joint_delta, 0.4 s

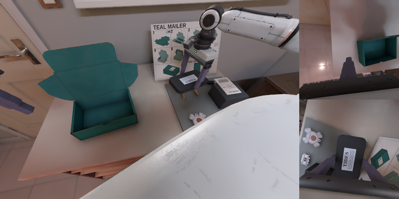R joints 103 80 -100 105 93 -91 -59, 405 -438 958, 0 0 -100, 99 -11 0, 109. L joints 109 41 -105 81 115 -85 26, 523 209 1020, -4 -21 -98, -20 -96 21, 0. Torso joints 370. Base. Head -31 52. Camera 135 -39 1332, 53 -32 -78, -51 -86 0

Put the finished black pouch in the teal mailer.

R556434486584542482666498 L499500500501499501500500 T501 B500500500
